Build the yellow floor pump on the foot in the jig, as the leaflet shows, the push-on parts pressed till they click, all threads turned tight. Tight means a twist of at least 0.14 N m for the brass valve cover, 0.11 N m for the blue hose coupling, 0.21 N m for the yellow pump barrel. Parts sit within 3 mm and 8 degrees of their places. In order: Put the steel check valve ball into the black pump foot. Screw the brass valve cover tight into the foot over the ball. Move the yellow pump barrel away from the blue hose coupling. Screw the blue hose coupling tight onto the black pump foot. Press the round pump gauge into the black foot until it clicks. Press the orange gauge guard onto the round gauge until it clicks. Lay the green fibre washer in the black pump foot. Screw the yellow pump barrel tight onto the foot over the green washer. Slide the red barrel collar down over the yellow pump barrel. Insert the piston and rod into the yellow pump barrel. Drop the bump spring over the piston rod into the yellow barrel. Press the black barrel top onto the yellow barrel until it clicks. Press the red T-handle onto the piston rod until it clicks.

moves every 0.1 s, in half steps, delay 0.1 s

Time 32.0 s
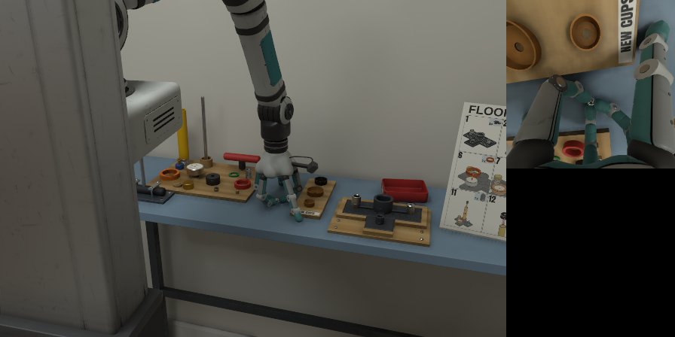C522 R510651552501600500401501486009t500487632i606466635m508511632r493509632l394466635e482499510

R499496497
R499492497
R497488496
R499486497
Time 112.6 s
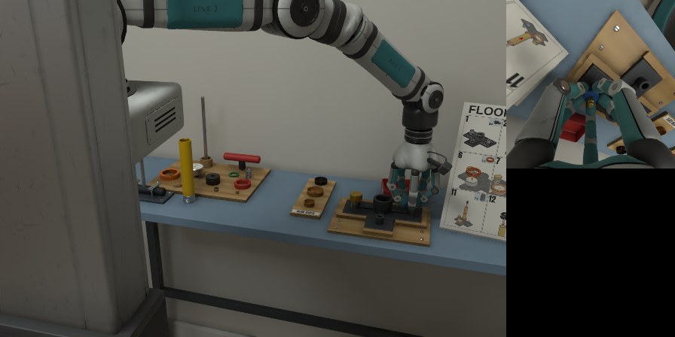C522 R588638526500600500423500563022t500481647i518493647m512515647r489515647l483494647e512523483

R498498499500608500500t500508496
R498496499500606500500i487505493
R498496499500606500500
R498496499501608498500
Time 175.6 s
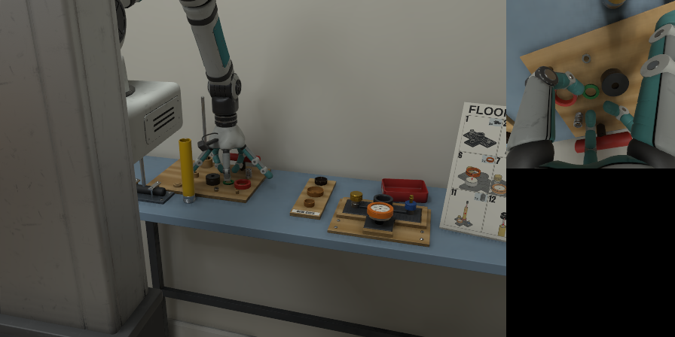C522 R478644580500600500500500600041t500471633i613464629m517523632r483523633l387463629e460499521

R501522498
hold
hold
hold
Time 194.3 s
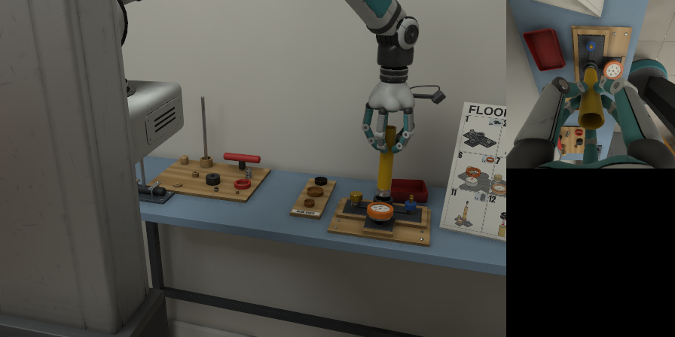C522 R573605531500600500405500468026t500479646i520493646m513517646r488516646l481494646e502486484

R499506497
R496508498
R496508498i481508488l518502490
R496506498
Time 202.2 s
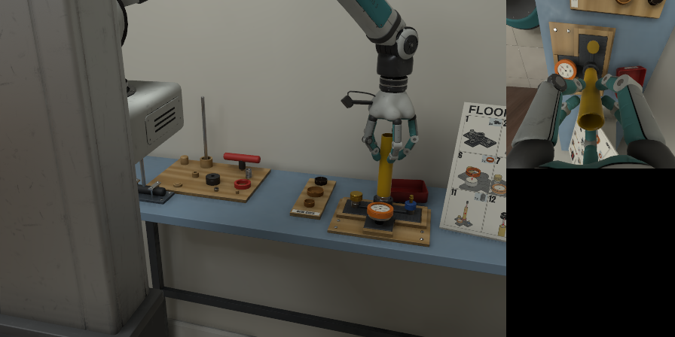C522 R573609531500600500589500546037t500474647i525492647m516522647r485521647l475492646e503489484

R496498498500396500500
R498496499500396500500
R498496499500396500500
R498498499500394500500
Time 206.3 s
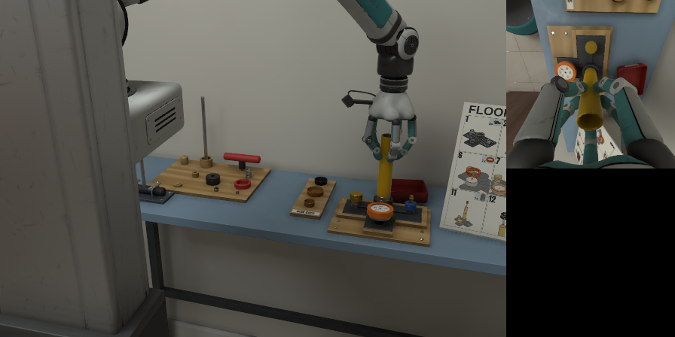C522 R573610531499600500598501522025t500479646i520493646m511516646r489516646l479496646e504489484

R496496500500604500500
R496496500498604499500
R496496498498606499500
R496496498500606500500
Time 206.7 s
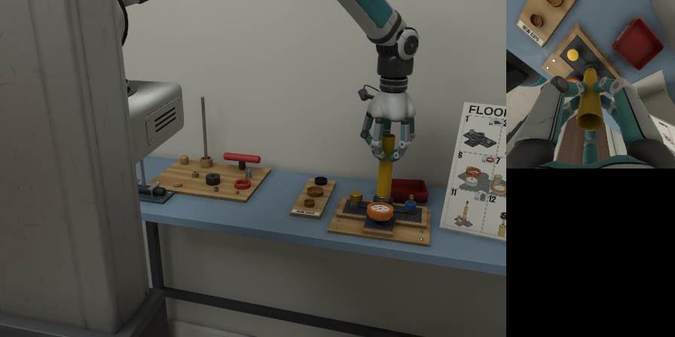C522 R573610531500600500585500447025t500479646i520493646m511516646r489516646l479496646e503489484

R496496500501604498500
R496496500501604498500
R496496500500604500500
R496496500500604500500t500514493m490484490l518503491
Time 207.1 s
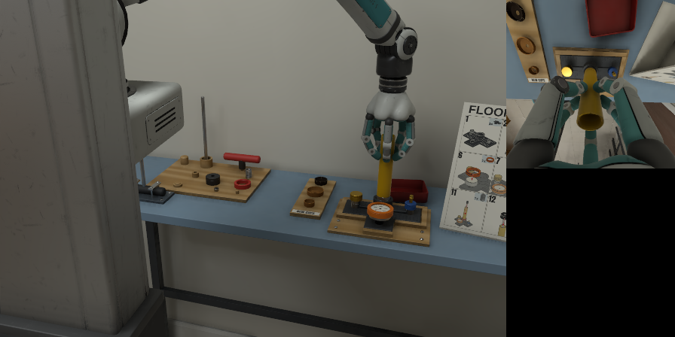C522 R573610531500600500524500403025t500479646i520493646m511516646r489516646l480496646e503488484

R496496500500604500500
R497496501500594500500
R498496499500572500500
R498496499500546500500
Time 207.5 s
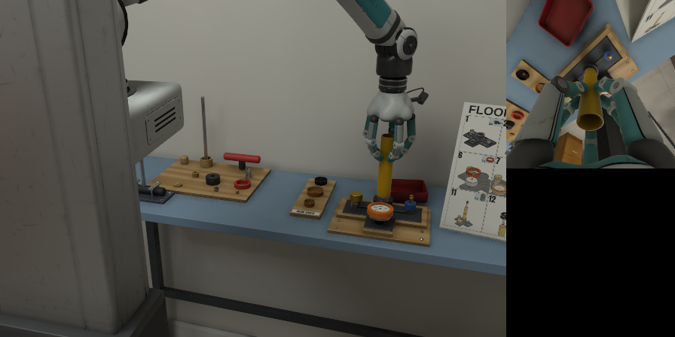C522 R573610531500600500451500413025t500479646i520493646m512516646r489516646l480496646e503489485

R498496499500520500500
hold
hold
R498496499500494500500t500508496i489505494m494491495r506490495l510501495
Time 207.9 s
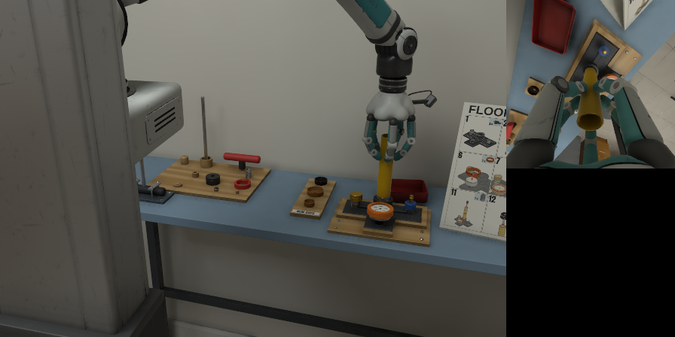C522 R573610531500600500434500424025t500479646i520493646m512516646r489516646l479496646e503489485

R498496499500486500500t500501500i499500500m499499500r501499500l501500500
R498496499500472500500t500499500i500499500m501500500r500501500l499500500
R498498499500456500500i500499500m501500500
R498498499500432500500t500499499i500499499m501500499r500500499l500500499
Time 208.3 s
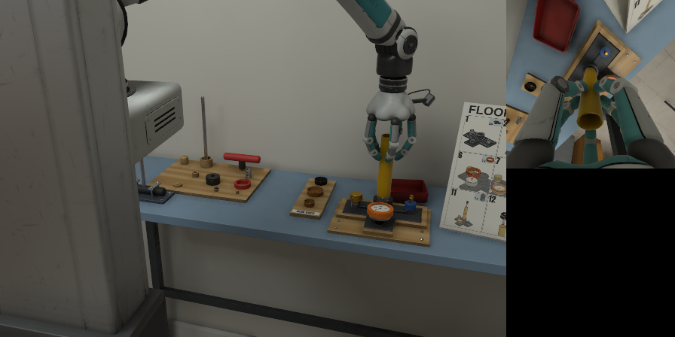C522 R573610531500600500443500418028t500477647i521493647m512518647r487517647l478495647e503489485

R496498498500408500500i501500499m501500499r500501499l499500499
R496498498500398500500t500497499i503499499m502501499r499502499l497499499
R498498499502396501500t500497500i503499500r499502499l497499500
R498498499502396501500t500499500l498499500
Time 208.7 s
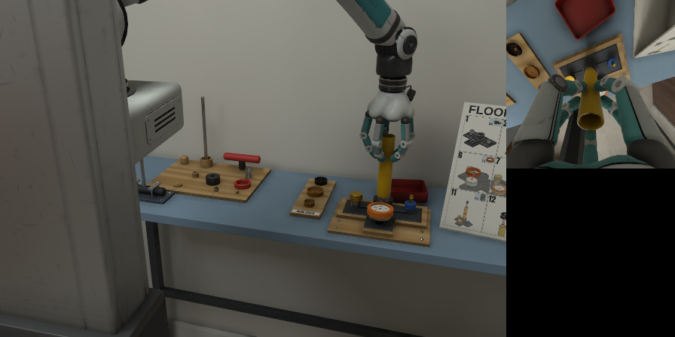C522 R573610531500600499501499400031t500476646i523492646m513519646r487519646l477495646e503489485

R496498498500396500500m501501500r499501500
R496496498500396500500t500500501i501500500r499501501l500499501
R498496499500396500500t500499501i501500500m501502501r499501501l500498501
R499498497500396500500r499501501
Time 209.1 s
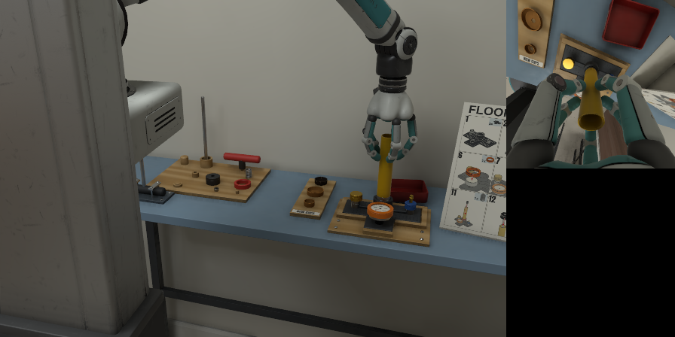C522 R573610531500600500571500429034t500474646i524491646m515520646r486520646l475494646e503489485

R498498499500394500500
R498498499500394500500
R496498498502396501500
R496498498502396501500
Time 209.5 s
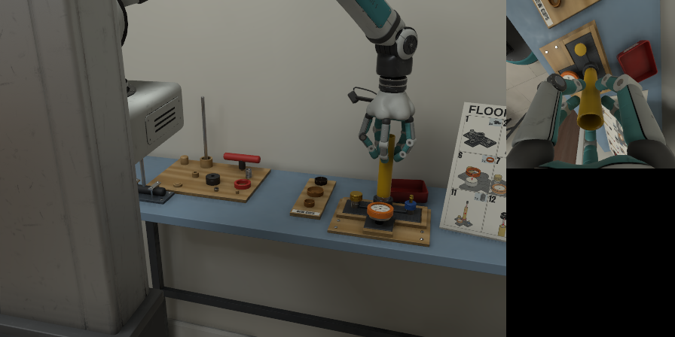C522 R573610531500600500600500500037t500474646i525491646m515521646r485521647l475492647e503489485

R498496499500396500500
R498496499500396500500
R498498499500396500500
R499498497501396498500
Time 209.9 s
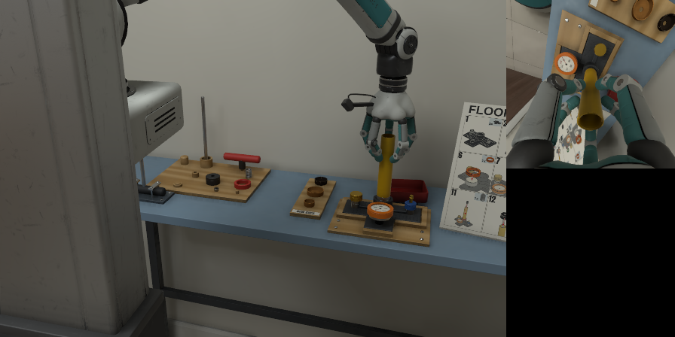C522 R573610531499600500572501570037t500474646i525491646m515521646r485521647l475492647e503489485

R498498499501396498500
R496496498500396500500
R496498498500396500500
R498498499500396500500
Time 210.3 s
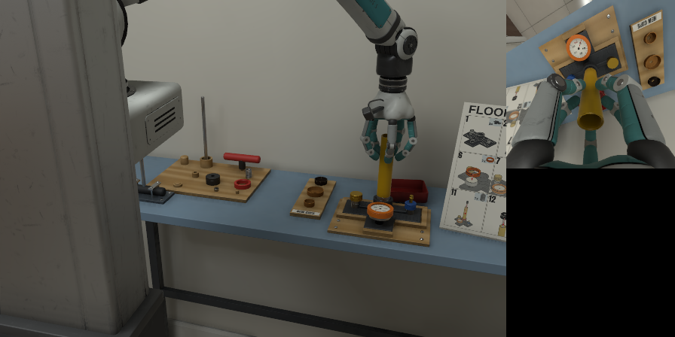C522 R573610531500600500503500600037t500474646i525491646m515521646r485521647l475492647e503489485

R498498499500396500500
R498496499500394500500
R496496498500394500500
R496498498501396498500
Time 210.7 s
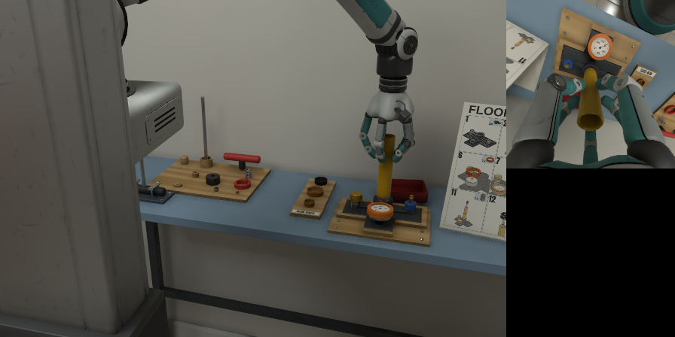C522 R573610531499600500432500573037t500474646i525491646m515521646r485521647l475492647e503489485

R498498499501396498500
R498498499500396500500
R498498499500406500500
R497498496500428500500
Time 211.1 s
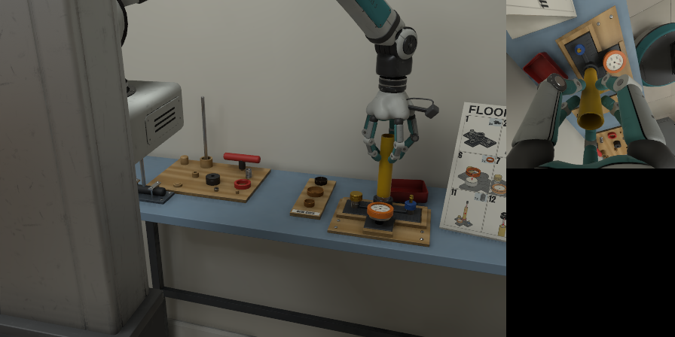C522 R573610531500600500400500504037t500474646i525491646m515521646r485521647l475492647e503489485

R497496496500456500500
R498496499500480500500
hold
hold
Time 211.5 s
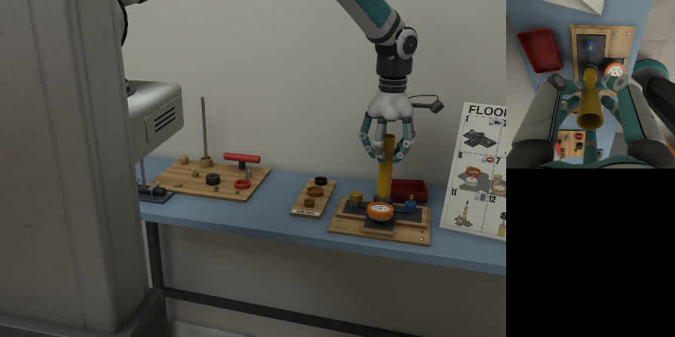C522 R573609531500600500405500467037t500474646i525491646m515521646r485521647l475492647e503489485

hold
R496498498500506500500t500503500i497501500m499498500r502498500l503501500
R496498498500514500500t500505500i496502500m498496500r503496500l505501500
R498498499501528498500t500505500i496502500m497496500r503496500l505501500
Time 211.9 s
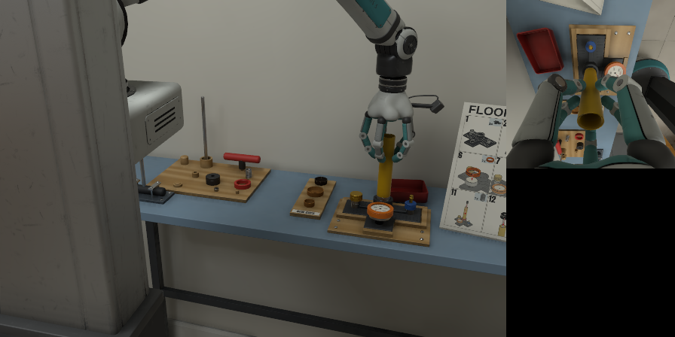C522 R573610531500600500405500470034t500475647i524492647m515521647r485520647l476493647e503489485

R499498497501544498500t500501500i495502500m497496500r503496500l505501500
R497498496500570500500t500499500i495502500m499498500r503495500l505502500
R496498498500592500500t500504498i496501498m497497498r502496498l505501498
R498498499500602500500t500510496i490504494m493491494r507490493l512503493
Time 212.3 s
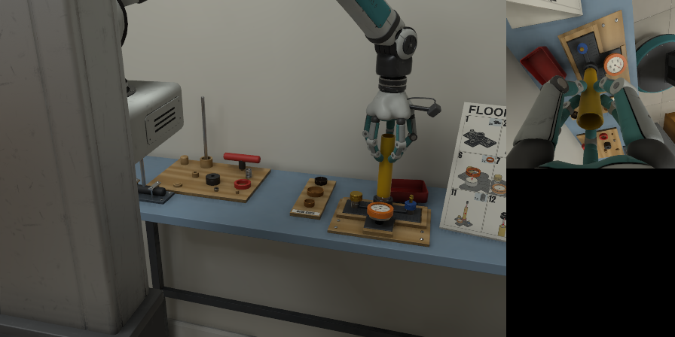C522 R573609531500600500401500511029t500477647i521493648m514518647r488518648l479494648e503489485

R498498499500604500500t500514493i483506489m489485490r511485489l519505488
R499498497500606500500t500514493i481507489m488484489r511484489l520506488
R497496496500606500500i482507489l520505489
R496496498500604500500r510483489l519504489
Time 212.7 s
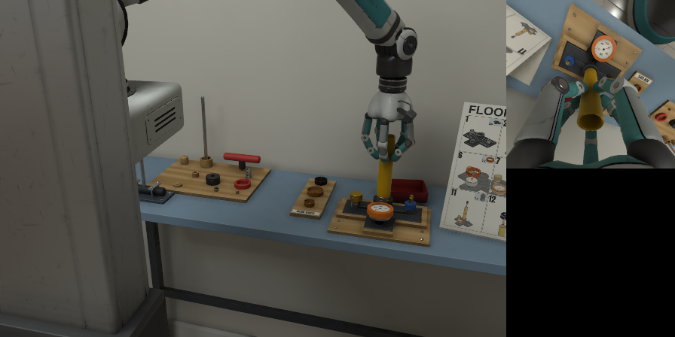C522 R573610531500600500437500577025t500479646i519493646m513516646r489517646l480495646e503489485

R498496499500604500500
R498496499500604500500
R496496498500604500500
R496496498500604500500
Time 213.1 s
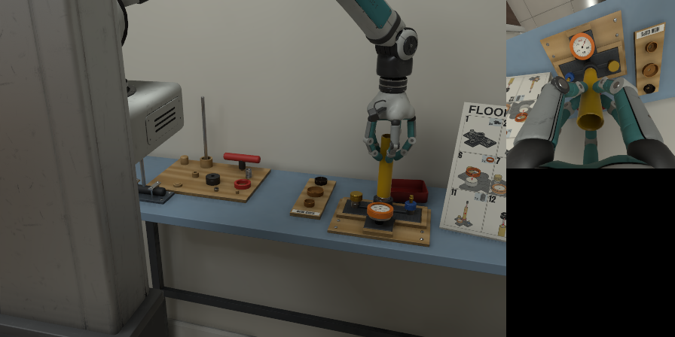C522 R573610531500600500509500600025t500479646i519493646m512516646r489517646l480495646e503489485

R496496498500606500500i483508489l520503489
R496496498500606500500
R496496498500604500500
R496496498500604500500
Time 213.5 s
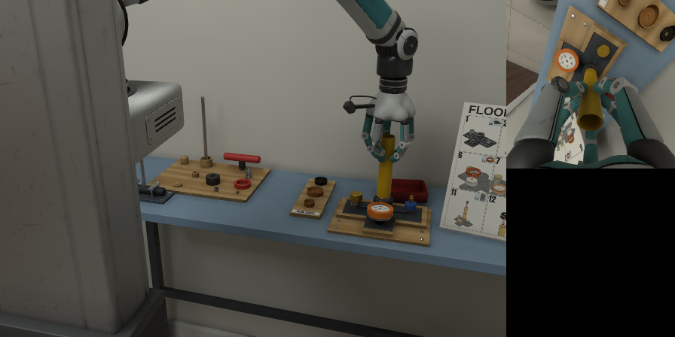C522 R573610531500600500576500565025t500479646i519493646m512517646r489517646l480495646e503489485

R496496498500604500500
R496496498500604500500
R496496498500604500500
R496496500500606500500
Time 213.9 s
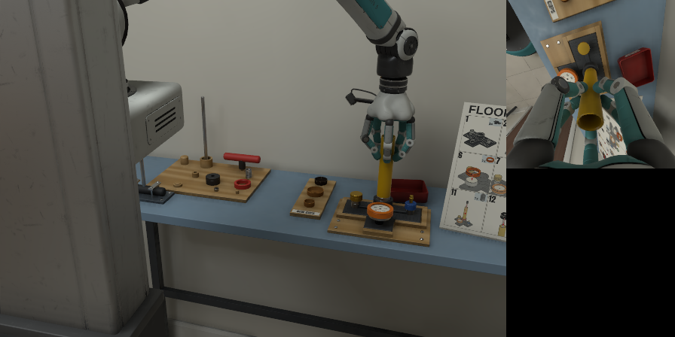C522 R573610531500600500600500493025t500479646i519493646m512517646r489517646l480495646e504489485

R496496500501606498500
R496496500501604498500t500514493i484508490r510483489
R496496498500604500500
R498496499500604500500
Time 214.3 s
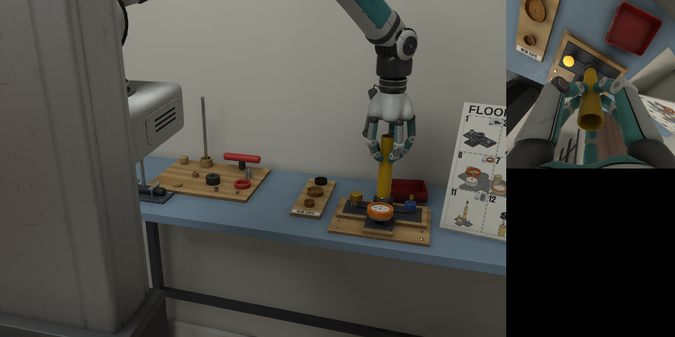C522 R573610531500600500566500425025t500479646i520493646m512517646r489517646l480495646e503489485

R498496499500604500500
R496496498500604500500
R496496498500606500500
R497496501501606498500
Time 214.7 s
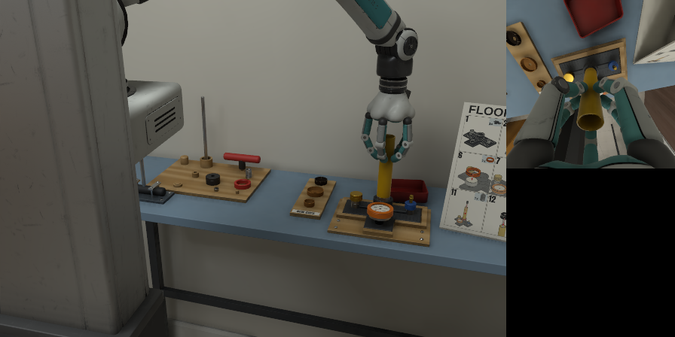C522 R573610531500600500495500400025t500479646i520493646m512517646r489517646l480495646e503489485

R498496499501594498500
R498496499500570500500
R498496499500546500500
hold
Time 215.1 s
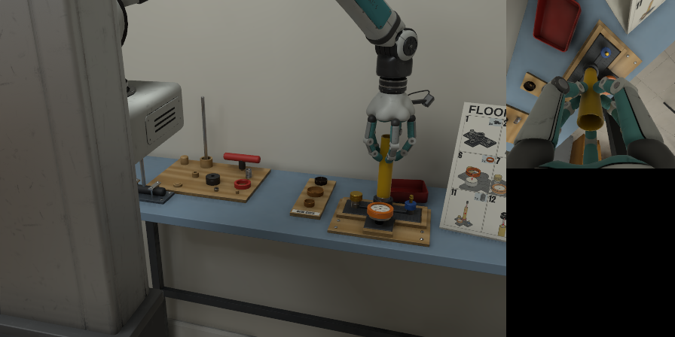C522 R573610531500600500438500421025t500479646i520493646m512517646r489517646l480495646e503489485

hold
R498496499500500500500
hold
R498496499500498500500t500508496i491505495m493491495r505490495l511502495
R498496499500492500500t500501500i499500500m499499500r501499500l501500500
R496496498500482500500t500499500i501500500m501500500r500501500l499500500
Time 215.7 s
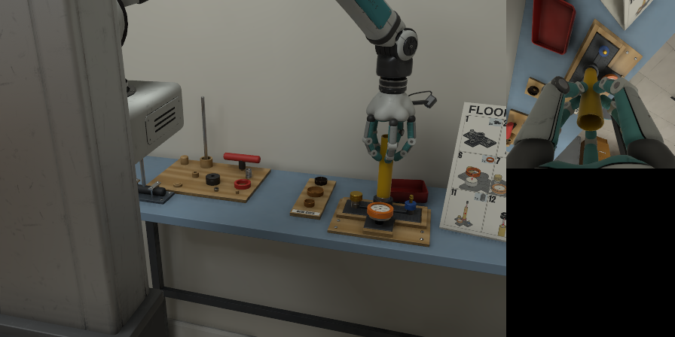C522 R573610531500600500435500424026t500479646i520493646m512517646r488517646l480495646e503489485

R496496498500468500500m501500500
R496498498500446500500t500499499i500500499m500500499r500500499l500500499
R498498499500420500500i501499499m501500499r500501499l499500499
R498498499500402500500t500497499i503498499m502502499r498503499l497499499
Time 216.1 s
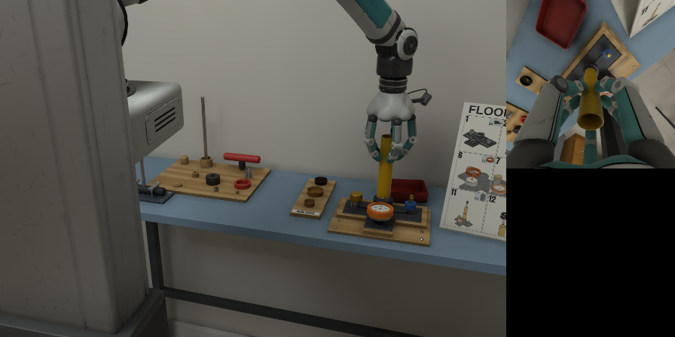C522 R573610531500600500455500411030t500477646i522493646m513518647r487518647l478494647e503489485

R498498499501396498500t500497500i503498500l496499500
R496498498501396498500t500498500i502499500r499502500l498499500
R496496498500396500500t500499501i501500501m501501501r499501501l499499501
R498498499500396500500m501501501
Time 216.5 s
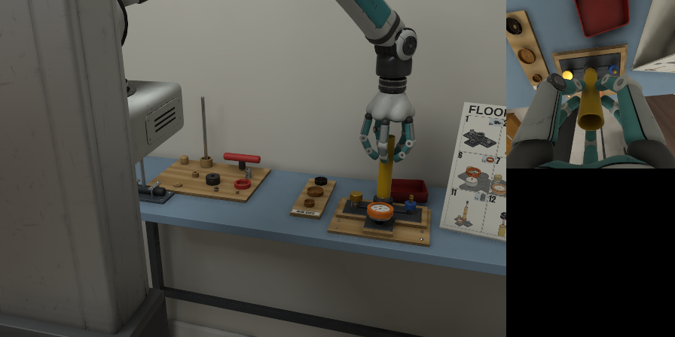C522 R573610531500600500528500404035t500474646i524491646m515520646r486521646l475493646e503489485

R498498499500396500500r499500500
R498498499500396500500m500501500r499500500l500499500
R498496499500396500500
R497498496500396500500i501500500
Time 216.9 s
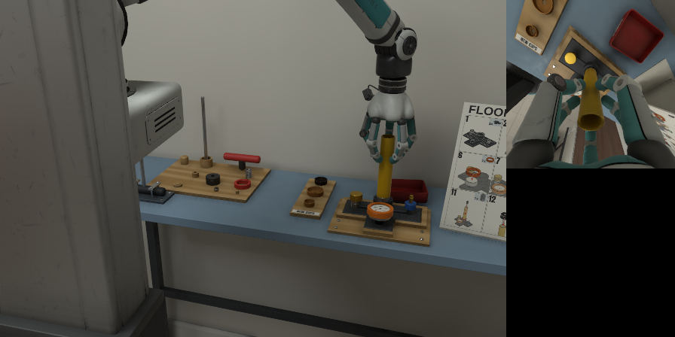C522 R573610531500600500587500451037t500474647i525491647m516521647r485521647l475492647e503489485

R497498496500396500500
R498498499500396500500
R498496499500396500500
R498498499500396500500
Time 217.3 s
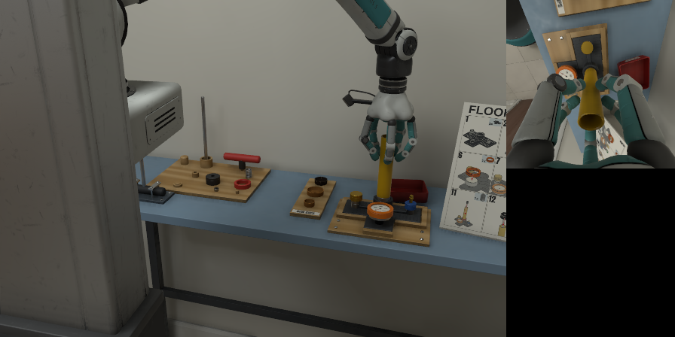C522 R573610531500600500597500526037t500474647i526491647m516522647r484521647l475492647e503489484

R498498499500396500500
R496498498500396500500
R496496498500396500500
R498496499500400500500
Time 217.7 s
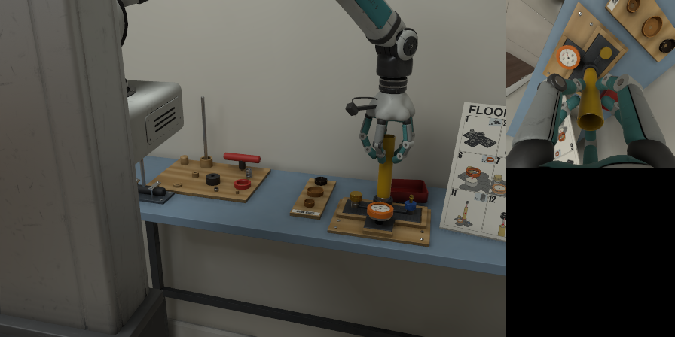C522 R573610531500600500551500586037t500474647i526491647m516522647r484521647l475492647e503489485

R498498499500420500500
R498498499500444500500
R498498499500470500500
hold
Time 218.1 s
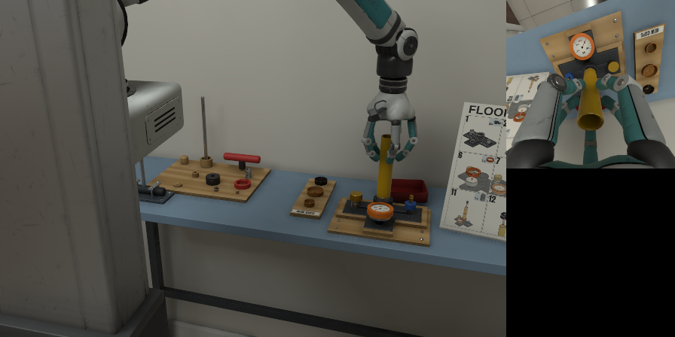C522 R573610531499600500494500600037t500474647i526491647m516522647r484521647l475492647e504489485

hold
hold
R496496498501506498500t500504500i497501500m498497500r502497500l504501500
R496496498501514498500t500505500i495502500m497496500r503496500l505502500
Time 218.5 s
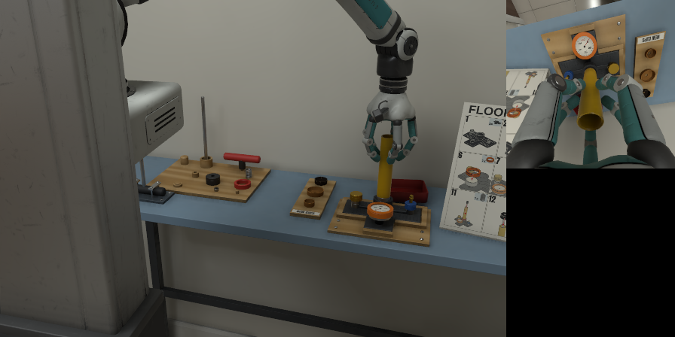C522 R573610531499600500489500599037t500474647i526491647m516522647r484521647l475492647e504489485

R498496499500528500500t500505500m497496500r503496500l505502500
R498498499500544500500t500501500i495502500m497496500r503496500l506502500
R496500498500570500500i495502500m497496500r503495500l501500500
R496498498500592500500t500504498i496501498m497497498r502497498l505501497
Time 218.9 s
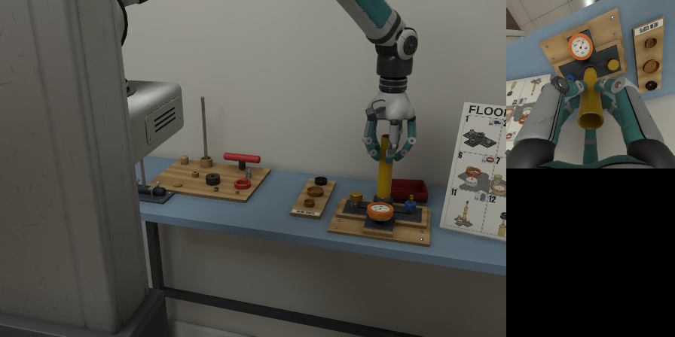C522 R573610531500600500510500600029t500477647i521493647m513518647r487518647l479494648e503489485

R496500498500602500500t500510496i490504494m493491494r506491494l513503493
R497500496500604500500t500514493i484506490m489486490r511485489l520505489
R497498496500604500500t500515493i482507489m488484489r512483488l522505488
R496496498500604500500t500514493l521504488
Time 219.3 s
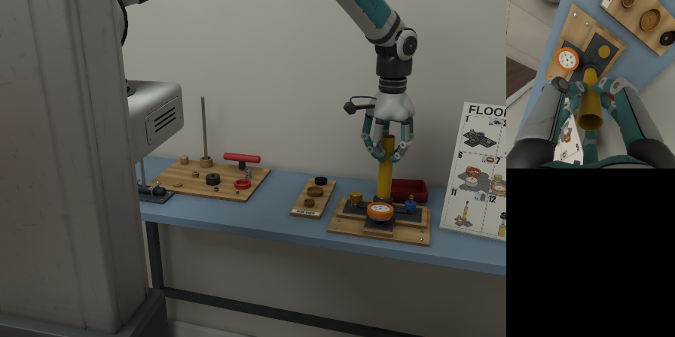C522 R573610531500600500573500568026t500479646i519493646m512517647r488517647l479495647e503489485

R498496499500604500500r510483489l521503489
R498496499500604500500m488484489
R496496498500604500500
R496496498500604500500
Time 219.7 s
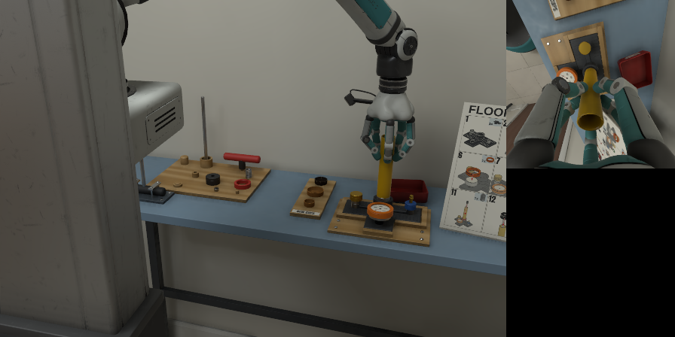C522 R573610531500600500600500498025t500480646i519493646m512517646r488517646l480495647e503489485

R496496498500604500500
R496496498501604498500
R496496498501606498500t500513493i483508490l521502489
R496496498500606500500
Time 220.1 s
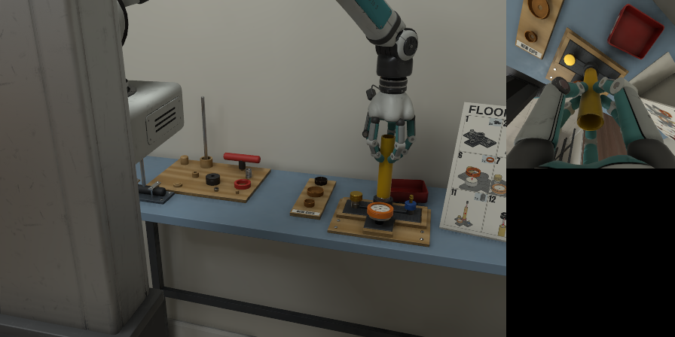C522 R573610531500600500570500429025t500480646i519493646m512517646r488517646l480495647e503489485

R496496498500604500500
R496496498500604500500
R496496498500604500500
R498496499500604500500
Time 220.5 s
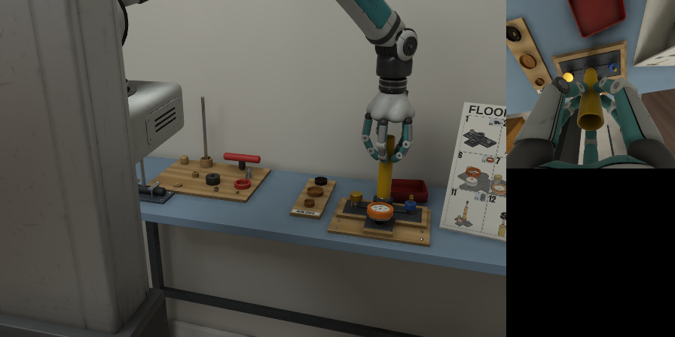C522 R573610531500600500500500400025t500479646i519493646m512517646r489517646l480495647e503489485

R498496499500590500500i483510489r508482489l521500488
R498496499500568500500i483512489m485486488r506481489l521498489
R498496499500542500500i484514489m482488488r503480489l521496489
Ri485516489r502478489
